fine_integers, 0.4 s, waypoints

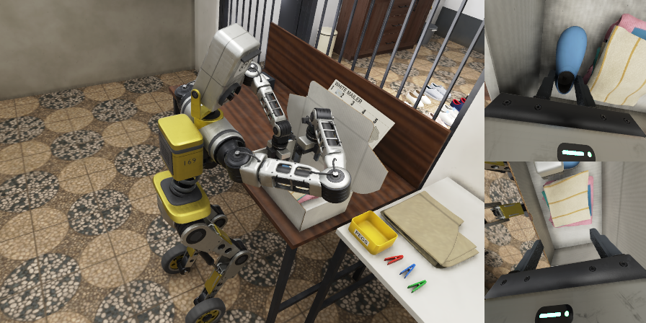R 363 -193 995, 0 7 -100, 100 3 0, 90. L 357 -24 827, 0 0 -100, 2 -100 0, 38. Base. Camera -396 -924 1824, 41 64 -64, 87 -48 8
36285,-19288,99535,-21473,-22196,-751,9038,35733,-2429,82743,-31396,-285,7,3789,0,0,0

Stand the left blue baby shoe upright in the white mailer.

36292,-19270,99554,-21475,-22201,-756,9038,35719,-2414,82740,-31402,-284,9,4989,-5,-1,-2
